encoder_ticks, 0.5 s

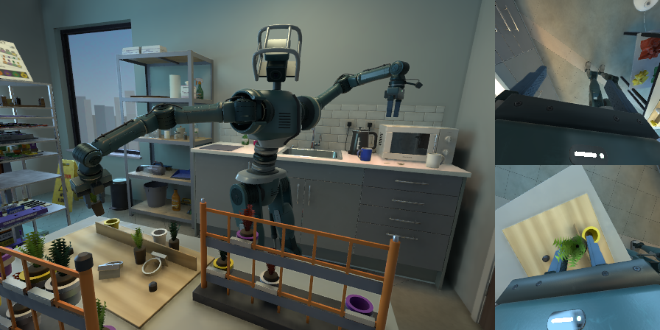R joints 95 132 -120 55 79 -80 101, -194 -722 151, -44 12 -89, -10 98 18, 34. L joints -21 124 33 90 122 -97 18, 419 405 485, 0 0 -100, 0 -100 0, 110. Torso joints 484. Base. Camera 759 -928 482, -68 70 -22, 71 70 3
3126,3544,679,2677,2949,1132,3195,34,1810,3464,2423,3066,3437,943,2250,110,484,0,0,2048

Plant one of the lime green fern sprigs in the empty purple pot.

3038,3539,815,2931,2999,1111,3197,31,1810,3464,2423,3066,3437,943,2249,110,484,0,0,2048
